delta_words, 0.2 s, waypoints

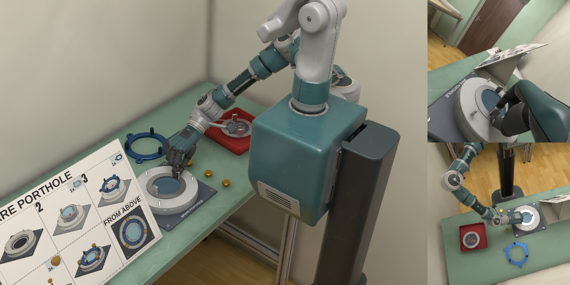R -75 1055 1268, -25 92 -30, -55 -39 -74, 1, tips 16 35 124, 16 57 125, 7 45 63, -10 43 56, -22 42 51. Base. Camera 1112, 2 60 80, 100 -3 0

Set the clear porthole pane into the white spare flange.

R down 1 tipaway 0 open 2t500499500i500501500m500500500r500500500l501500500
